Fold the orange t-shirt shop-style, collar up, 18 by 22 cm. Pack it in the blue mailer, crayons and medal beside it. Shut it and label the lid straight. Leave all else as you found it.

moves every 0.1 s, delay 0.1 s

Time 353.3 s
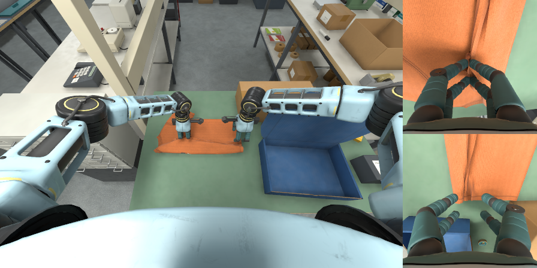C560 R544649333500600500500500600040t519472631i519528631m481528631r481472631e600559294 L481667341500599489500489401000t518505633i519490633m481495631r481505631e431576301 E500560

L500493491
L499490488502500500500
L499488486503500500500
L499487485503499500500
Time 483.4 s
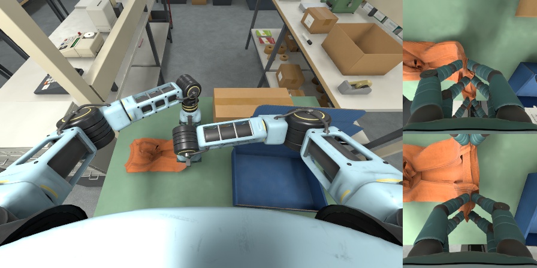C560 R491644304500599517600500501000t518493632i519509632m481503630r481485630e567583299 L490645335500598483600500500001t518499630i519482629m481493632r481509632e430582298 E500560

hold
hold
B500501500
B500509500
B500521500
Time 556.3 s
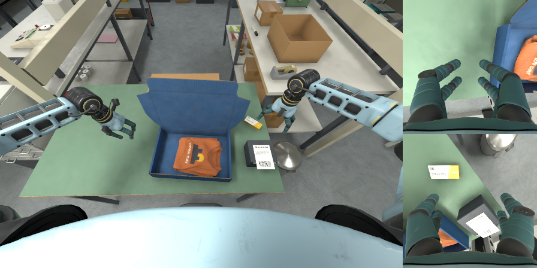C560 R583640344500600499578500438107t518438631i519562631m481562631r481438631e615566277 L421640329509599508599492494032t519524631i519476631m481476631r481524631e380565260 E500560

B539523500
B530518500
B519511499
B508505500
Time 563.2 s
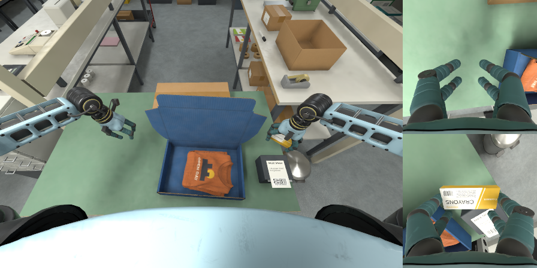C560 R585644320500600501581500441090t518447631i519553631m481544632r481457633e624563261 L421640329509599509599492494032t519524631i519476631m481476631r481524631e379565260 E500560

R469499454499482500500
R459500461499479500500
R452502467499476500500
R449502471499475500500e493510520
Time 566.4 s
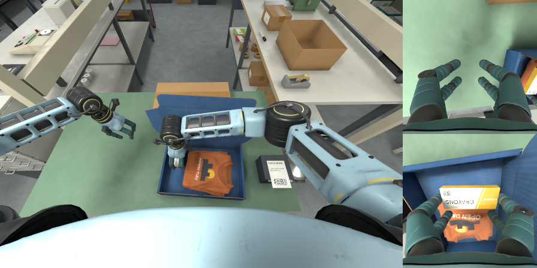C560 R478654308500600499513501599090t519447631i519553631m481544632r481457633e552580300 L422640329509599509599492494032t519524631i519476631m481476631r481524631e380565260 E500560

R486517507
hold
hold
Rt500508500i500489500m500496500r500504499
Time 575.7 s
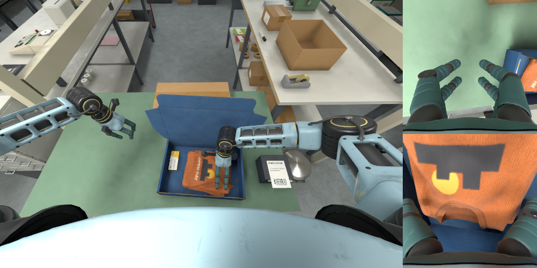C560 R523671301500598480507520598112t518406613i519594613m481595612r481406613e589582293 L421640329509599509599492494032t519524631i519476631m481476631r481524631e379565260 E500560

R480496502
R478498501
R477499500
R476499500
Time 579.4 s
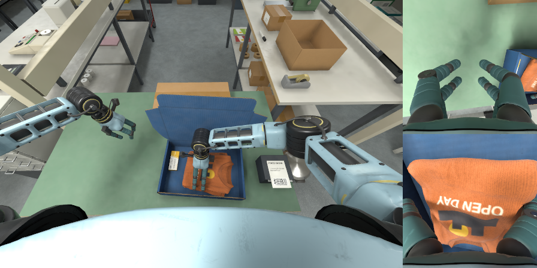C560 R502673299499598481512519598112t518406613i519594613m481595612r481406613e571587296 L422640329509599509599492494032t519524631i519476631m481476631r481524631e380565260 E500560

R507490509502495500500
R507484506504497500500
R511482501507499500500
R515484497509500500500
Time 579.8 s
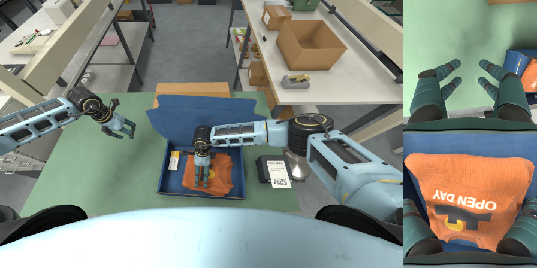C560 R504670302500599483507516598112t518406613i519594613m481595613r481406613e573585297 L422640329509599509599492494032t519524631i519476631m481476631r481524631e380565260 E500560

R521488495510501500500
R525492493511501500500
R528494492511501500500
R529495491512501500500
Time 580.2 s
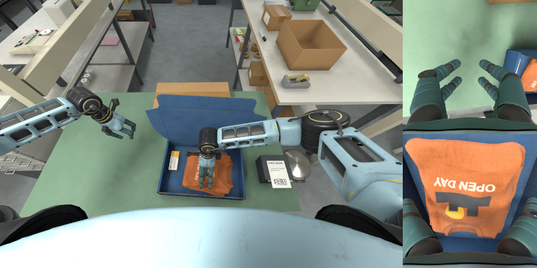C560 R510666301500600495508505600112t518406613i519594613m481595613r481406613e582582296 L421640329509599509599492494032t519524631i519476631m481476631r481524631e380565260 E500560

R527495491511501500500
R523496491511501500500
R519499491511501500500
R514500491511500500500
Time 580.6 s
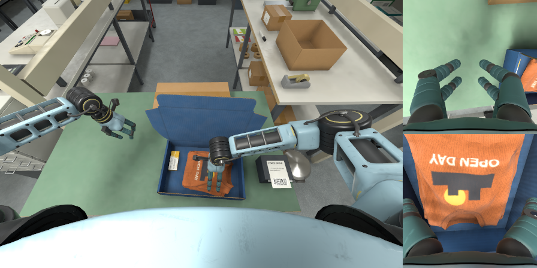C560 R517665299500600506509494599112t518406613i519594613m481595613r481406613e588580295 L421640329509599509599492494032t519524631i519476631m481476631r481524631e379565260 E500560

R511501492511500499500
R509501492509500500500
R507501494506500500500
hold
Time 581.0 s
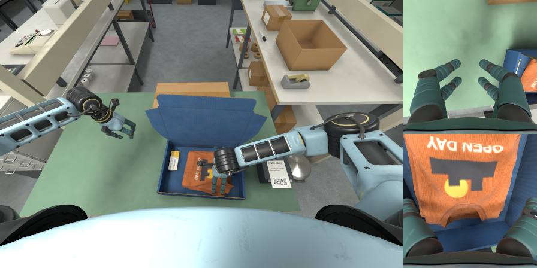C560 R521665297500598518509482598112t518406613i519594613m481595613r481406613e591581293 L421640329509599509599492494032t519524631i519476631m481476631r481524631e380565260 E500560

hold
R501500499501500500500
hold
hold
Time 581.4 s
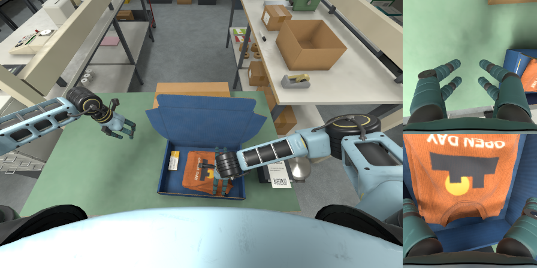C560 R522665296500598521509480597112t518406613i519594613m481595613r481406613e592581292 L421640329509599509599492494032t519524631i519476631m481476631r481524631e379565260 E500560

hold
R500503498500499500500
R500506497
R500509497500498499500
R500509497
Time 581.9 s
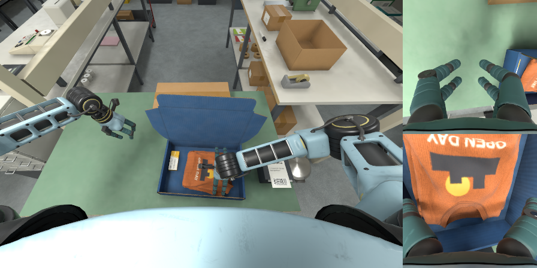C560 R522666296500598521508479597112t518406613i519594613m481595613r481406613e591581292 L421640329509599509599492494032t519524631i519476631m481476631r481524631e380565260 E500560

hold
R500503498500499500500
hold
hold
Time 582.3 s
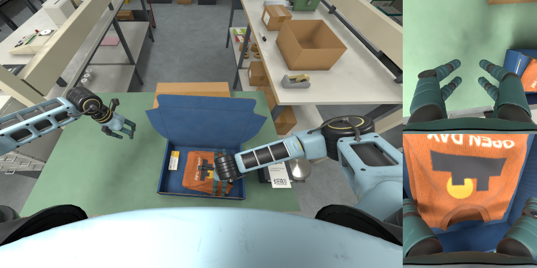C560 R522668296501598521506479598112t518406613i519594613m481595613r481406613e590583292 L421640329509599509599492494032t519524631i519476631m481476631r481524631e380565260 E500560

hold
R501501499
R501503499
R501505499
R501505499
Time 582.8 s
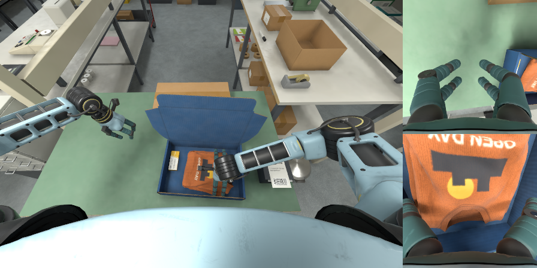C560 R522669296500598521506479598112t518406613i519594613m481595613r481406613e590583292 L421640329509599509599492494032t519524631i519476631m481476631r481524631e380565260 E500560

R501505499
R501506499500500501500
R501506499
R501506499
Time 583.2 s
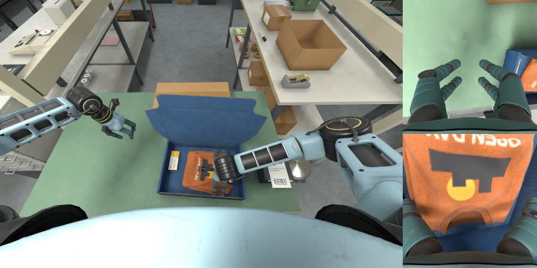C560 R522671296500598521506479598112t518406613i519594613m481595613r481406613e590584292 L421640329509599509599492494032t519524631i519476631m481476631r481524631e380565260 E500560

R501505500
hold
hold
R501500499
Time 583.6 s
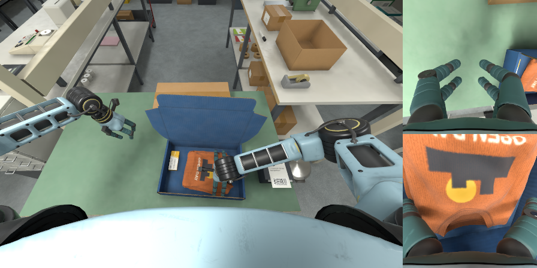C560 R522672296500598521506479598112t518406613i519594613m481595613r481405613e590584291 L421640329509599509599492494032t519524631i519476631m481476631r481524631e380565260 E500560

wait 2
R500500501
R500499503r500501499
R500499505501499500500
R500499506
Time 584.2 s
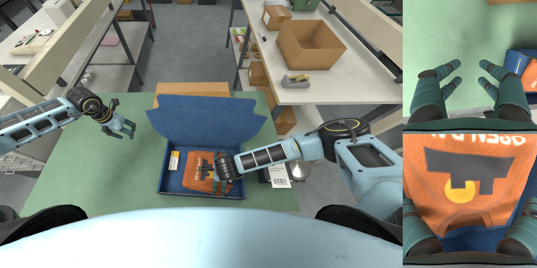C560 R522672297500598521506479598112t518406613i519594613m481595613r481408615e590584292 L421640329509599509599492494032t519524631i519476631m481476631r481524631e380565260 E500560

R499500507r500498498
R499500508501499500500r500494495
R499500509502498500500r500493494
R499500508r500494495
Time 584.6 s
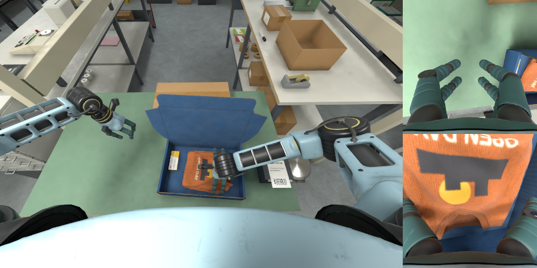C560 R521672299500598521505479598112t518406613i519594613m481595613r481408614e589584292 L421640329509599509599492494032t519524631i519476631m481476631r481524631e380565260 E500560

R500500508r500496496
R500500508501499499500r500497497
R500499508501499499500r500501501
R499499507r500503503
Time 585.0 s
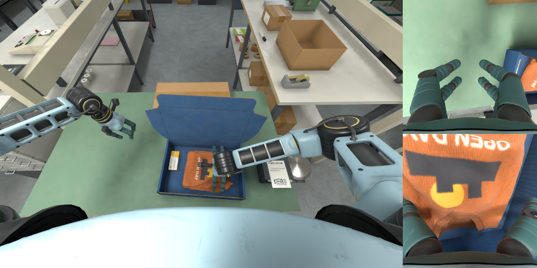C560 R521672302500598522503478597112t518405613i519594613m481595613r481403610e588583293 L421640329509599509599492494032t519524631i519476631m481476631r481524631e380565260 E500560

R499499506501499500500
R499499506
R500500504501499500500
hold
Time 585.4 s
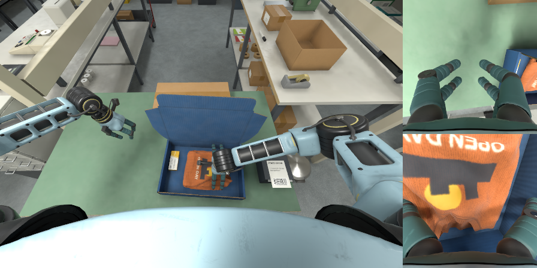C560 R520672304500597523502477597112t518405613i519594613m481594613r481405612e588582294 L421640329509599509599492494032t519524631i519476631m481476631r481524631e380565260 E500560

R501500501
hold
Rr500501501
Rm500501499
Rt500500499
R501499499m500501498
R503495494499502501500r500502501
R505490489497504502500
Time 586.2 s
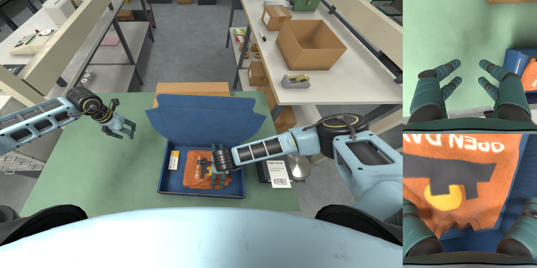C560 R520672304500597523502477597112t518408615i519594613m481594613r481405612e588582294 L421640329509599509599492494032t519524631i519476631m481476631r481524631e380565260 E500560

R505483487497505501500m500502498r500501500
R505476487496504501500t500496496m500503497r500498498
R507472490495503501500
R510470492494503501500t500496497
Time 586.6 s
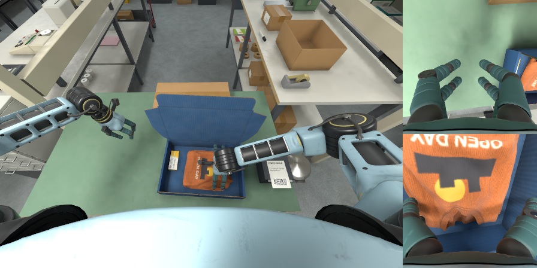C560 R521667301500598520506480598112t518410616i519594613m481592615r481410616e591581293 L421640329509599509599492494032t519524631i519476631m481476631r481524631e379565260 E500560

R516470496494505500500
R522471497494506500500
R527472499494507500500t500499499
R529473499494507501500
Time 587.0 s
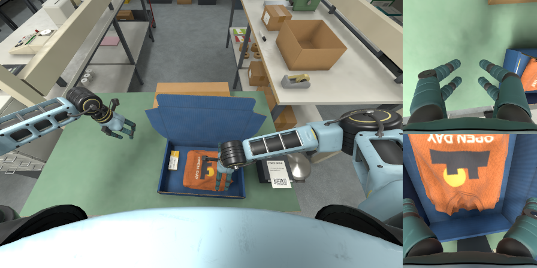C560 R527657299500599513512487598112t518406613i519594613m481591615r481408615e599573291 L421640329509599509599492494032t519524631i519476631m481476631r481524631e380565260 E500560

R531477498494508501500
R533481497495509501500
R535485497495510500500
R535486498496510500500
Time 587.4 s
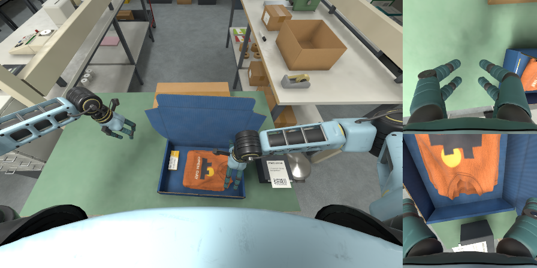C560 R535650299499600508520493598112t518406613i519594613m481591615r481408615e607569286 L421640329509599509599492494032t519524631i519476631m481476631r481524631e379565260 E500560

R533488498496510500500
R531489498496510500500
R529489497496509500500
R526490497496508500500
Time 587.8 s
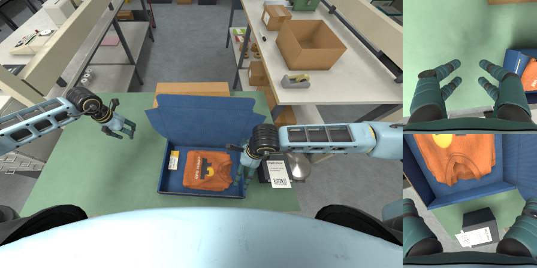C560 R547646298499600503531498595112t518406613i519594613m481591615r481408615e617564276 L421640329509599509599492494032t519524631i519476631m481476631r481524631e379565260 E500560

R519493498
hold
hold
hold
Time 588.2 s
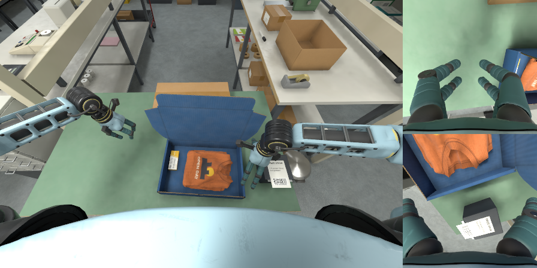C560 R552644298499600500537501593112t518406613i519594613m481591615r481408615e620562272 L421640329509599509599492494032t519524631i519476631m481476631r481524631e379565260 E500560

hold
hold
Rt500501501i500499501m500502499r500499499
Rt500507506i500493506m500496504r500505504
Rt500517512i500483513m500484511r500515511
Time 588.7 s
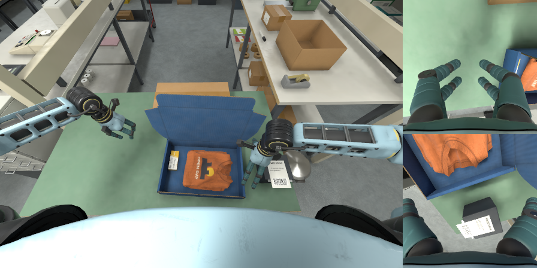C560 R552644298499600500537501593112t518408615i519593614m481592615r481408615e620562272 L421640329509599509599492494032t519524631i519476631m481476631r481524631e379565260 E500560

Rt500524515i500475516m500476515r500523515
Rt500521512i500477513m500478513r500522513
Ri500485508
hold
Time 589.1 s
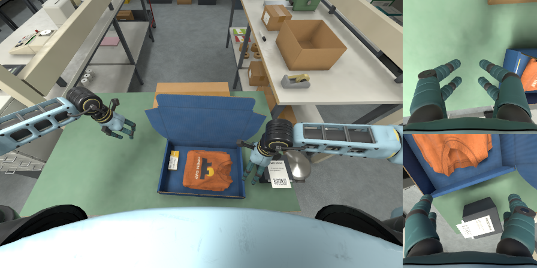C560 R552644298499600500537500593112t518432630i519569630m481569630r481431630e620562272 L421640329509599509599492494032t519524631i519476631m481476631r481524631e379565260 E500560

hold
hold
L504501489t500504500i500496500m500495500r500504500
L508502480499500501500
L511504470498500502500m500496500
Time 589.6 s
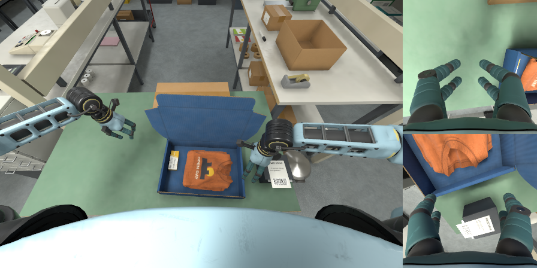C560 R552644298499600500537501593112t518434631i519566631m481566631r481434631e620562272 L422640328509599509599492494035t519526631i519475631m481475631r481526631e379565259 E500560

L513504465
L515505461498501502500
L518506461498501502500
L526508466497500503500
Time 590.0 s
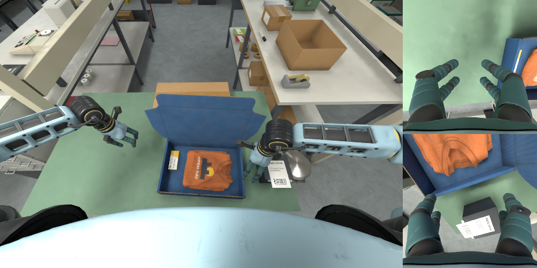C560 R552644298499600500537501593112t518434631i519566631m481566631r481434631e620562272 L425641319507600507600494494039t519528631i519472631m481472631r481528631e378564256 E500560

L534510474497499503500
L541511480497499503500
L543512482497499503500
L543512483497500503500
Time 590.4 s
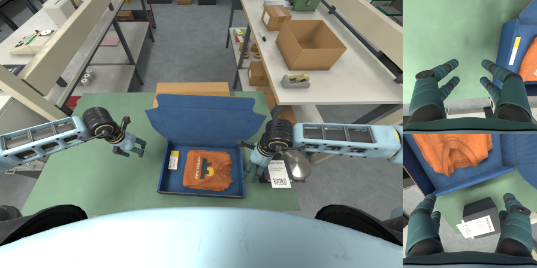C560 R552644298499600500537500593112t518434631i519566631m481566631r481434631e620562272 L436645309503600504600497494039t519528631i519472631m481472631r481528631e380569260 E500560

L543511484497500503500
L540513487
L538516490
L534517493
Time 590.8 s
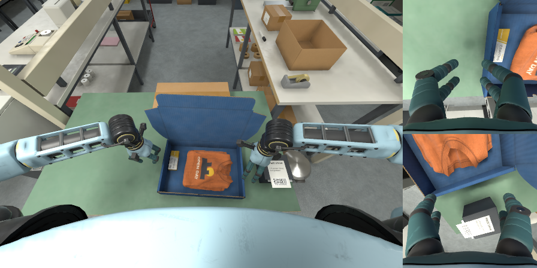C560 R552644298499600500537500593112t518434631i519566631m481566631r481434631e620562272 L448648305500600501600500494039t519528631i519472631m481472631r481528631e384575266 E500560

L530517494
L520512496
hold
L504502498
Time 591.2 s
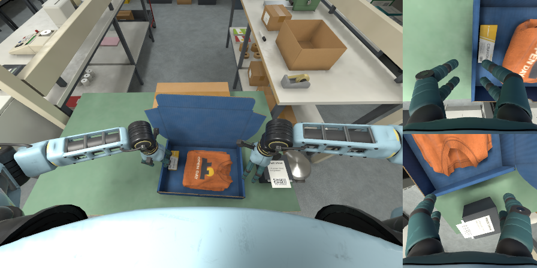C560 R552644298499600500537501593112t518434631i519566631m481566631r481434631e619562272 L458654303500600500600500494039t519528631i519472631m481472631r481528631e391582271 E500560

hold
hold
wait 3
L499500500
hold
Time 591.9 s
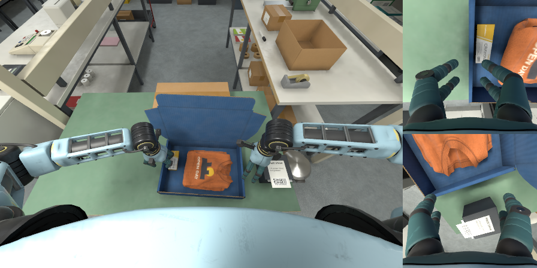C560 R552644298499600500537501593112t518434631i519566631m481566631r481434631e620562272 L459654303500600501600500494039t519528631i519472631m481472631r481528631e391582271 E500560

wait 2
L500504499t500495500i500505500m500505500r500495500
L500509499e502501502
L501513499499499500500t500495500i500505500m500505500e504502504
L501515499t500499500i500501500m500501500r500499500
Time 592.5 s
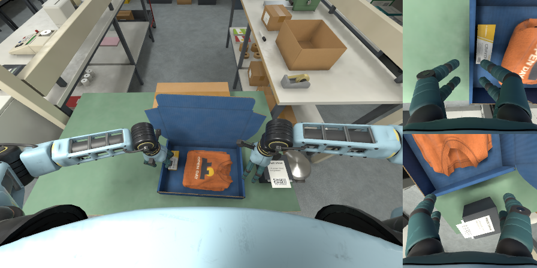C560 R552644298499600500537501593112t518434631i519566631m481566631r481434631e620562272 L459656303500600500600500494032t519524631i519476631m481476631r481524631e392583272 E500560

L501515499t500494498i500510497m500510497r500490497
L501515498t500498500i500502500m500502500r500498500
L501515498t500494499i500510498m500510498r500491498
L501514499t500501501i500499501m500499501r500501501
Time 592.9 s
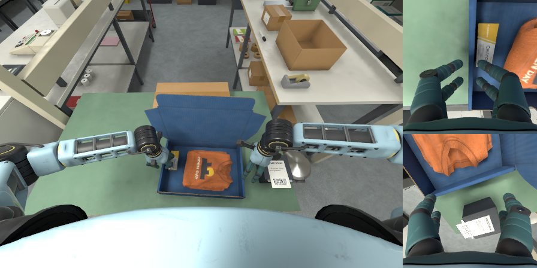C560 R552644298499600500537501593112t518434631i519566631m481566631r481434631e620562272 L459660303500600499600500495022t519520630i519481630m481481630r481519630e393584272 E500560

L501510499i500497501m500498501r500502501
Lt500503501
hold
hold
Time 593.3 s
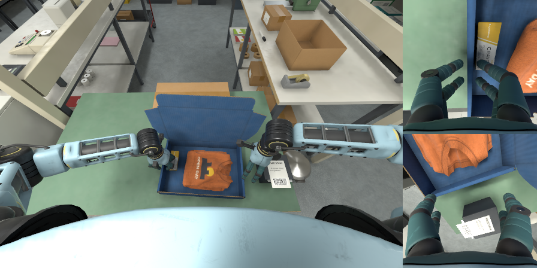C560 R552644298499600500537501593112t518434631i519566631m481566631r481434631e620562272 L459664303500600500600500495025t519521631i519480631m481480631r481520631e394585272 E500560

Lm500499500
hold
Lt500495500i500505500m500505500r500496500
hold
L500499500500501500500t500495500i500505500m500505500r500496500
Lt500495500i500505500m500505500r500496500
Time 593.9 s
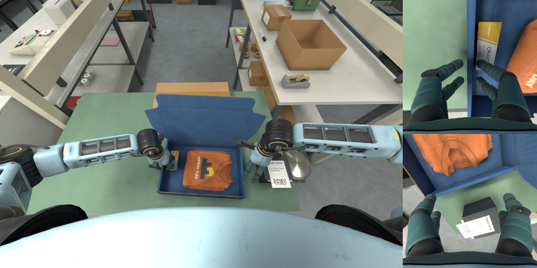C560 R552644298499600500537501593112t518434631i519566631m481566631r481434631e620562272 L459664303500600500600500495020t519518631i519482631m481482631r481518631e394585272 E500560

Lt500495500i500505500m500505500r500496500
Lt500495500i500505500m500505500r500496500
Lt500495500i500505500m500505500r500496500
Lt500499500i500505500m500505500r500496500
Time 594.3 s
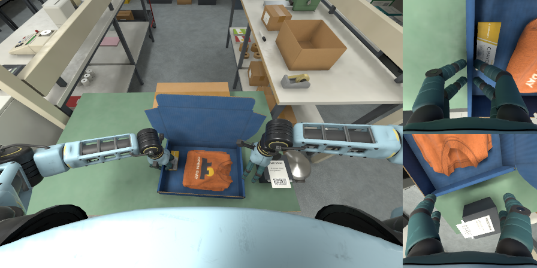C560 R552644298499600500537501593112t518434631i519566631m481566631r481434631e620562272 L459664303500600500600500494009t519512631i519487631m481488631r481514631e394585272 E500560

Li500501500m500500499r500496501
Lt500497499i500503499m500503499r500499500
Lt500493497i500508496m500508496r500494497
Lt500489496i500514494m500514494r500488494
Lt500488495i500516493m500516493r500486493
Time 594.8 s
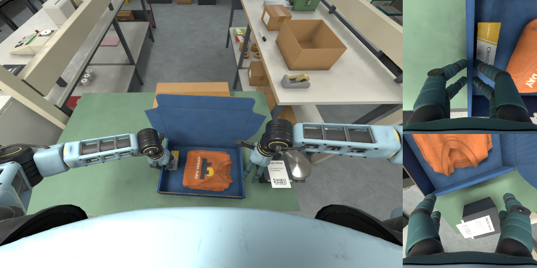C560 R552644298499600500537501593112t518434631i519566631m481566631r481434631e619562272 L459664303500600499600500494005t519511631i519489631m481489631r481511631e394585272 E500560

hold
Li500515493
Rt500506500i500494500m500494500r500506500 L499499499
Rt500513500i500488500m500488500r500512500 L495499499501499500500
R500499499501500499500t500512500r500512500 L491499498
R499500500501499499500t500512500i500489500m500490500r500511500 L486500498
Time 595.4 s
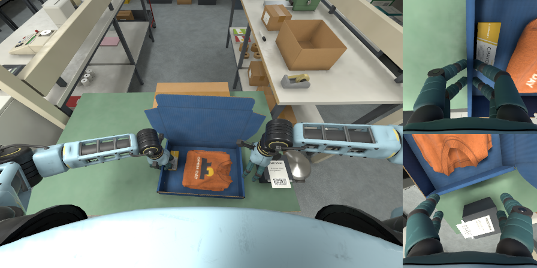C560 R552644298500600500537500593096t518445631i519557632m481557632r481443631e619562272 L458664303500600500600500495004t519510631i519490631m481490631r481511630e393585272 E500560

R499500501500498499500t500512500i500490500m500490500r500511500 L482500498
R499500502500497500500t500512500i500489500m500490500r500512500 L479499499
R499500503500497500500t500512500i500490500m500490500r500511500 L475499499500499500500
R498500504500497500500t500511500i500490500m500490500r500511500 L472499498
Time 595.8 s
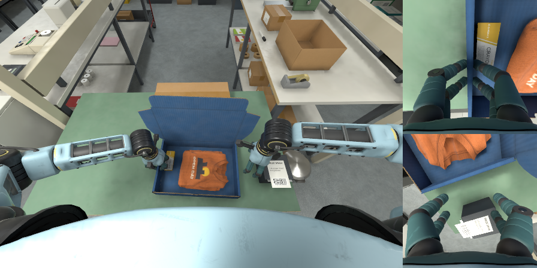C560 R552644299500600500535500594074t519457631i519547632m481548632r481454631e619562273 L453664303500600500600500495004t519510631i519490631m481490631r481511630e390583270 E500560

R498501504500497500500t500505500i500489500m500490500r500510500 L470500498
R498501505500497500500t500504500m500490500r500504500 L468499498
R498501505500497500500i500496500m500496500r500505500 L466499499
R498501506500497500500i500497500m500496500 L463499499500499500500
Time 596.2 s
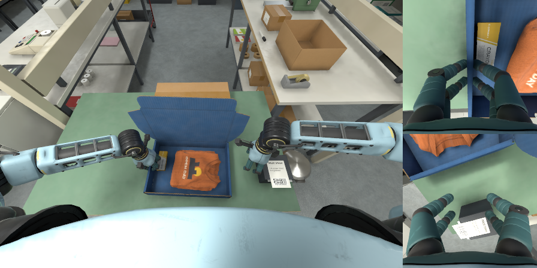C560 R552644300500600500532500595055t519465631i519536632m481537632r481463631e618562274 L444664302500600500600500496004t519510631i519490631m481490631r481511630e386579265 E500560

R498501507500496500500t500505499i500493499m500494499r500508499 L462500499
R498501508501496500500t500501500i500499500m500499500r500501500 L460500498
R498501508501496500500i500500499m500499500 L459500498500499501500
R497502511501496500500t500498500i500502500m500501500r500498500 L457499498
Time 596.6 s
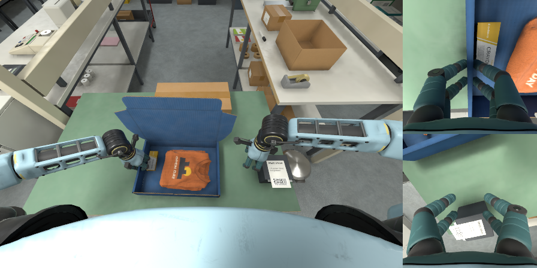C560 R551645303500600500528500596049t519468631i519533631m481533631r481468631e617563275 L432664302500600500600500496004t519510631i519490631m481490631r481511630e381574259 E500560

R497502515500496500500i500501500 L457500498500498500500
R496503521500495500500 L456500498
R495503526500495500500 L457500498
R494504530500494500500e486500518 L457499498
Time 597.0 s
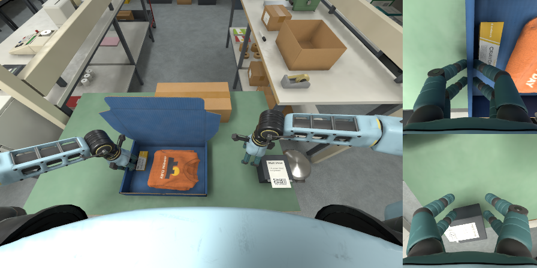C560 R550646309500600500522500597052t519466631i519534631m481534631r481466631e615563279 L417664302500600500600500498004t519510631i519490631m481490631r481511630e377566252 E500560

R493504533500494500500e484498520 L458499498
R491505536501495500500e480500522 L458500498501499501500
R489505538501495500500 L460500498
R485507541501495500500 L461499498
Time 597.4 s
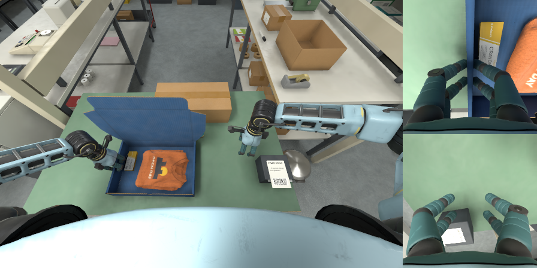C560 R548647319500600500517500599052t519466631i519534631m481534631r481466631e611563284 L405664301500600500600500498004t519510631i519490631m481490631r481511630e376563249 E500560

R481508543501495500500 L463499498500499500500
R477508542501495500500 L465500499500499500500
R475509539501495500500 L467500498
R472509534501494501500 L470500498
